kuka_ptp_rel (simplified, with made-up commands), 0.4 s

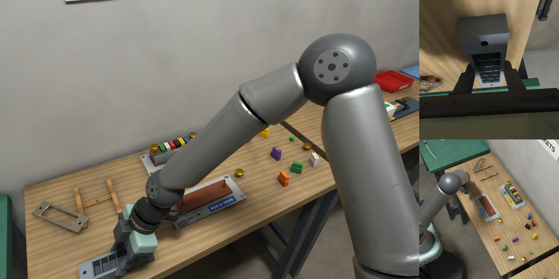R joints 11 39 46 120 11 14 -73, 436 318 27, 3 56 -83, -100 6 0, 47. Torso joints 495. Camera 83 303 632, 66 -40 -64, -49 -87 3

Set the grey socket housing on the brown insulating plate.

PTP_REL {A1 7.80, A2 -5.00, A3 4.64, A4 -0.21, A5 0.76, A6 7.34, A7 -1.23}
GRIP(36.5)
